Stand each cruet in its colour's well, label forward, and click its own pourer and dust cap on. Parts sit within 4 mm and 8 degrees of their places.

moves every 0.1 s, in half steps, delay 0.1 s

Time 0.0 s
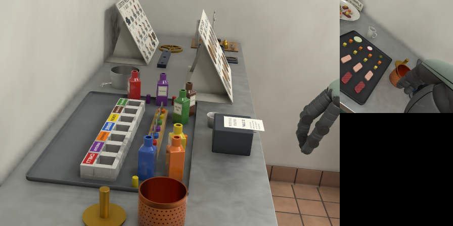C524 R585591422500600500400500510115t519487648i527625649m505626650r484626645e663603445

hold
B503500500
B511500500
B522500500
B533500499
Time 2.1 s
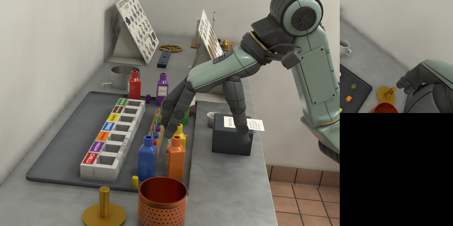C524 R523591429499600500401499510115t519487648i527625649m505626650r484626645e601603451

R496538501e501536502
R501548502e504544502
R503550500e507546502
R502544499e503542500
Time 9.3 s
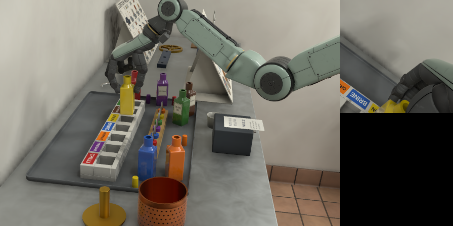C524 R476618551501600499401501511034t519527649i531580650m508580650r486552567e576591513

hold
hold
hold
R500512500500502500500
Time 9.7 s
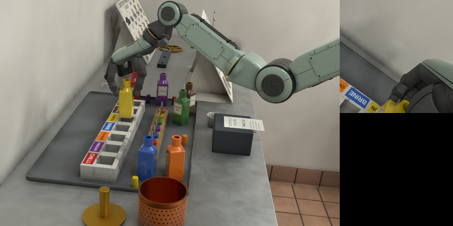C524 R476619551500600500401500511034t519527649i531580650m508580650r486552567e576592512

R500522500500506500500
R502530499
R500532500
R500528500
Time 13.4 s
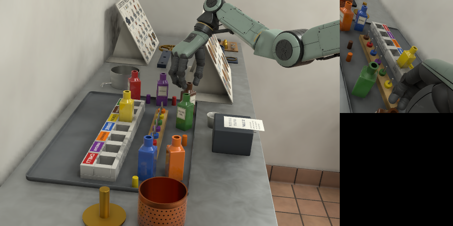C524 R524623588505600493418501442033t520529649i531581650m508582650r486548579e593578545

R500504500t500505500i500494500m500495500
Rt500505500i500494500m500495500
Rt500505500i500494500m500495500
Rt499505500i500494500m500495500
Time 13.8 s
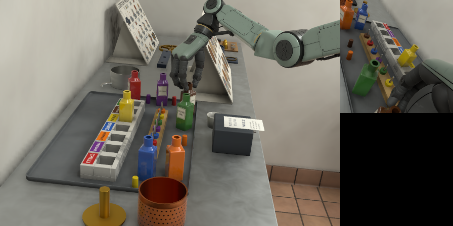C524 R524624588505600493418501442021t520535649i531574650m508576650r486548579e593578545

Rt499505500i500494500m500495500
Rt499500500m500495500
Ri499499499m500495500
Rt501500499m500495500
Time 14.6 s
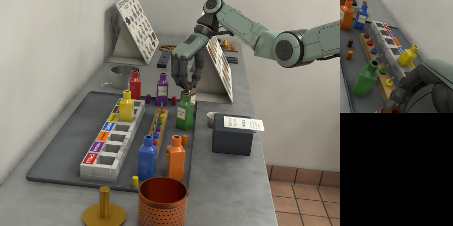C524 R524624588505600493418500442014t519537649i531569651m508569650r486548578e593578545

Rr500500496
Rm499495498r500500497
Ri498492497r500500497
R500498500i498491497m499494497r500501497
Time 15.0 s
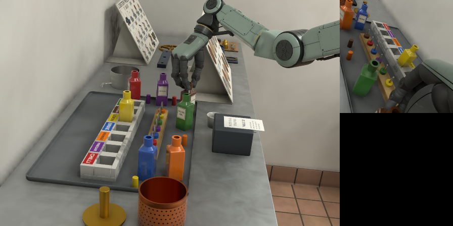C524 R524624588505600493418500442013t518537649i531569651m508570650r486548573e593578545

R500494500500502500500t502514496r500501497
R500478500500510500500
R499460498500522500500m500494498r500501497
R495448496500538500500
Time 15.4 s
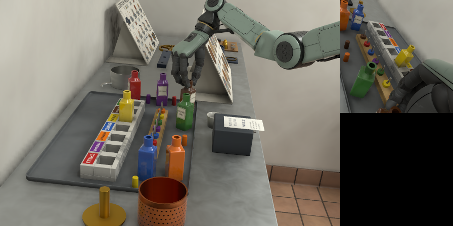C524 R524619588505600493414500450013t518537649i531569651m508569649r486549570e594581544

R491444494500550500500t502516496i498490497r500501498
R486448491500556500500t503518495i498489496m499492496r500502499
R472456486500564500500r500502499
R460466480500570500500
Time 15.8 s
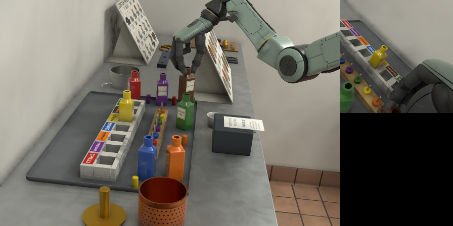C524 R520608586501600492400501491012t518538649i532569651m508569649r486552568e596590537

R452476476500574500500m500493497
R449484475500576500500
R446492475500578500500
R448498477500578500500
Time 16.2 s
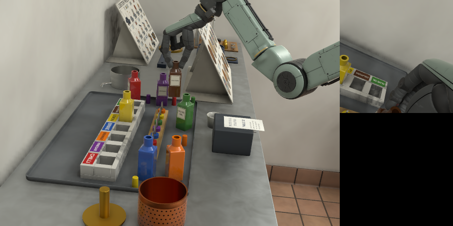C524 R509604581496600492412501547012t518538649i532569650m508569649r486552568e591596526

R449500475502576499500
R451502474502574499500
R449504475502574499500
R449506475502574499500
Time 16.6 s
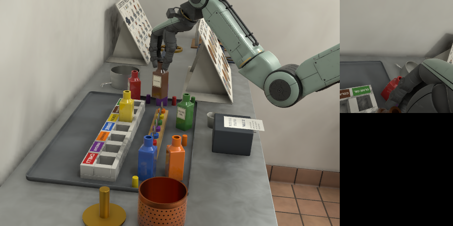C524 R499605576492600494446501584012t518538649i532569650m508569649r486552568e584596517

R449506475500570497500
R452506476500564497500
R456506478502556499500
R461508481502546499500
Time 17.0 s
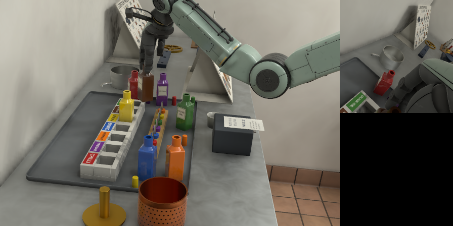C524 R487606571491600499500501600012t518538649i532569650m508569649r486552568e568584508

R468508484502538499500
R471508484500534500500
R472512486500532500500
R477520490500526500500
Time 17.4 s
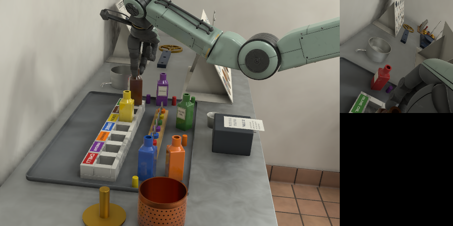C524 R480609568492600502527501596012t518538649i532569650m508569649r486552568e559571506

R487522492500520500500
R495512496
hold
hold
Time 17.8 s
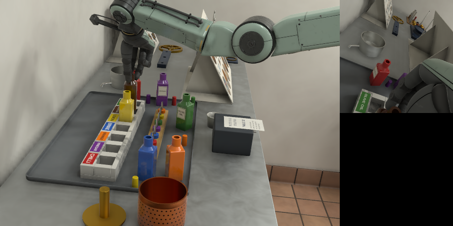C524 R478612567492600503536500593012t518538649i532569650m508569649r486552568e556564505

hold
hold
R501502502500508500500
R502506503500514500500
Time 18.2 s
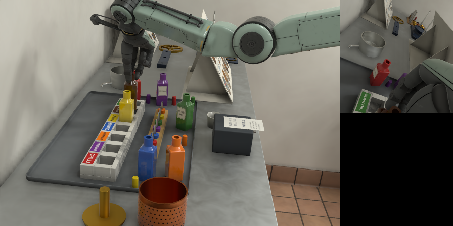C524 R479612567492600503538501592012t518538649i532569650m508569649r486552568e556563506

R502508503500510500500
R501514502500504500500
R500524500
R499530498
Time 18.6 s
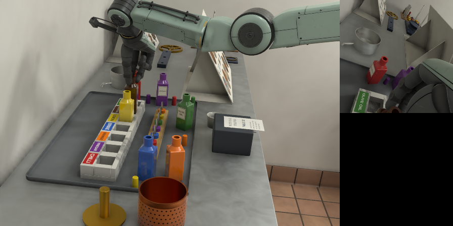C524 R479616568492600503542501591012t518538649i532569650m508569649r486552568e555559506

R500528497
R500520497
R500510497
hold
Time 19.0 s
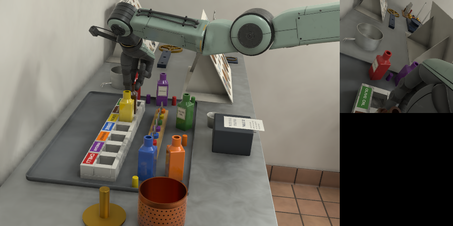C524 R479621567492600503542500591012t518538649i532568650m508569649r486552568e555560506

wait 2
Rt502509498i499495499m500497499
Rt501500500i500499500m500499500
Rt500499500i500501500m500501500
R501496502
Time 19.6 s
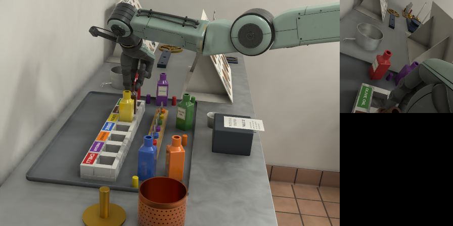C524 R479621567492600503542500591014t519536649i532569651m508569650r486552568e555560506

R500476503500498500500t500500499i500501500m500501500
R500456507501494502500i500501500m500502500
R502454529502482506500t500496500i500505500m500506500r500500501
R503466555503472510500t500493500i499511499m500510500r500498505
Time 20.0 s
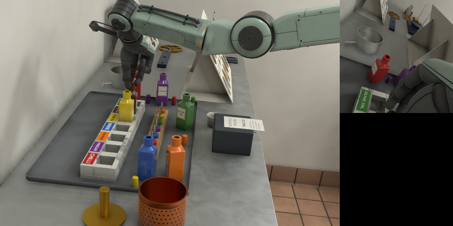C524 R479615569491600503539500592017t518535648i532571651m508571650r486552568e557565507

R504472569504468512500t501491500i499513499m500511500r500499506
R503484590502456516500t501490500i499513499m500511500r500499506
R502498616503442520500t501490500i500511500m500511500r500499506
R505510624502440523500t500489500i500511500m500511500r500498505
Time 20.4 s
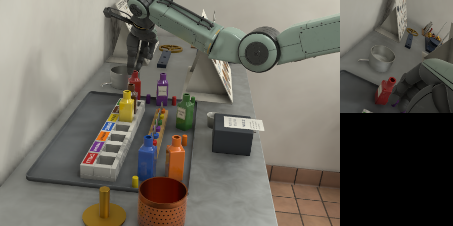C524 R479610586480598501509501600041t519525649i531585650m508585650r486551574e567575518

R504516616498446521500t500493500m500508500r500498504
R503522590498460517500t500497500
R501528554500476513500t500501500
R500528523500490507500r500500501
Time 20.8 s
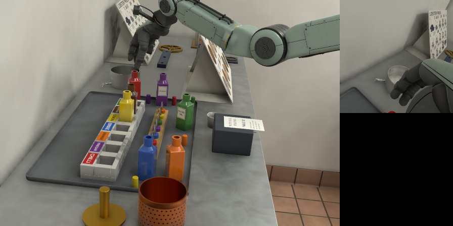C524 R479613608470595490473501596058t519517649i531594650m508594650r486548579e575571532

R498512507501498504500
hold
R502502499
hold
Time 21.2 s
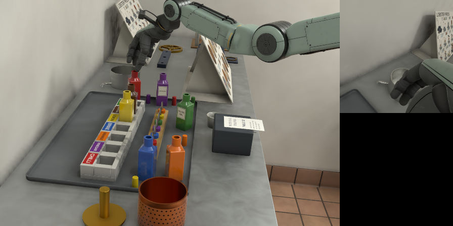C524 R479616610467594490470500595057t519518649i531594650m508594650r486548580e576572532

hold
R499526498t500504500i500497500m500496500
R499552498t500505500i500495500m500495500
R500564500m500495500
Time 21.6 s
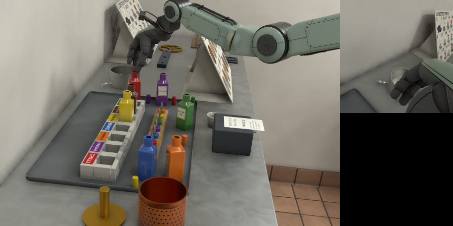C524 R479620610467594490470500595054t519520649i531593650m508592650r486548580e576572532

R500558500t500504500i500495500m500495500
R500540500t500504500i500495500m500495500
R500520500i500495500m500495500
R502508499t500504500i500495500m500495500
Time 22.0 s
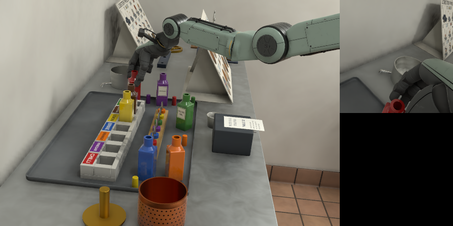C524 R478631610467594490470500595042t519525649i531587650m508586650r486548580e576572532

Rt500504500i500495500m500495500
R500500500t500499500i500496500m500495500
Ri500495500m500499500
Rt500505499i499499500m500498499
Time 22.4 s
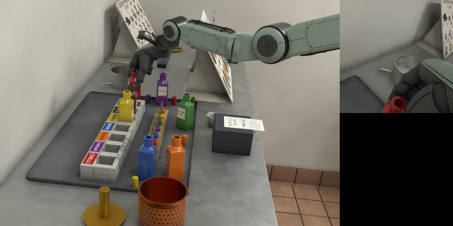C524 R479631610467594490470500595037t519525649i531582650m508581650r486548580e576572532

Rt501515497i499497499m500496498r500500497
Rt502522495i499495498m500492497r500500496
Ri499492498m500491497
Ri499491498m499490497r500500496
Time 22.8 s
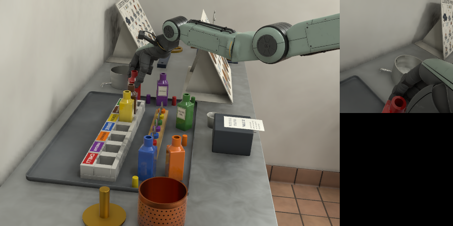C524 R479632610467594490470500595034t520529648i531582650m508581650r486548577e576572532

Rt501518496
R500496500r500500497
R500476500r500501497
R500450500500502500500
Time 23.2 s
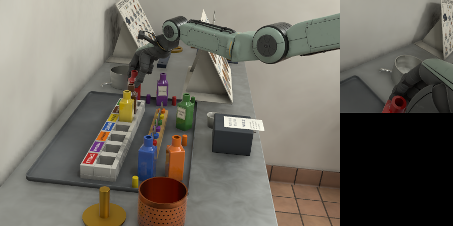C524 R479631610468594490470500595034t520528648i530581650m508581650r487548573e576573532

R500416500500504500500r500501497
R499392496500506500500
R493384480500508500500r500501497
R483396460499508498500
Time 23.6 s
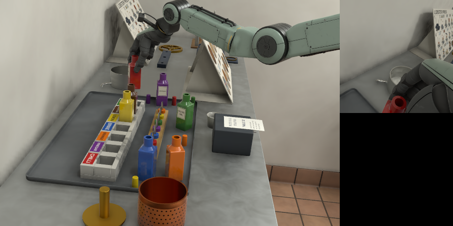C524 R478612609467594491474499597034t520528648i530581650m508581650r486550570e574572531

R469426428499508498500
R461458397500508500500r500502499
R460486383500510500500
R462496379499510498500
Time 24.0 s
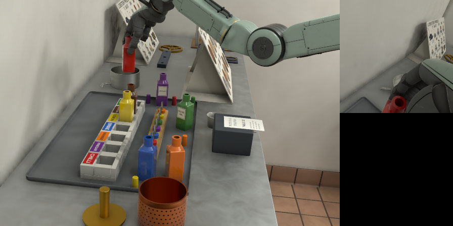C524 R472598592466594494481499598034t520528648i530581650m508581650r486551567e569575520

R468504377499510498500
R474510378499510498500
R480514376499510498500
R483516373500510500500
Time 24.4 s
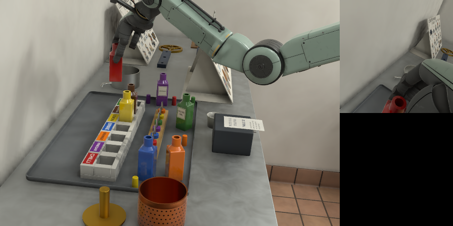C524 R465599566466594496489500599034t520528648i530581650m508581650r486552567e565582505

R488518374500512500500
R492518376499512498500
R497520375499510498500
R501518374499510498500
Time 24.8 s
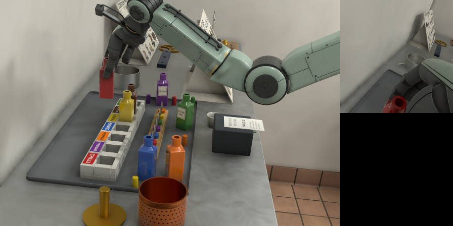C524 R463603538465594500498500600034t520528648i530581650m508581650r486552567e564588489

R510520376499510498500t500518496
R514518375500508500500
R518520377499508498500
R520522380499508498500
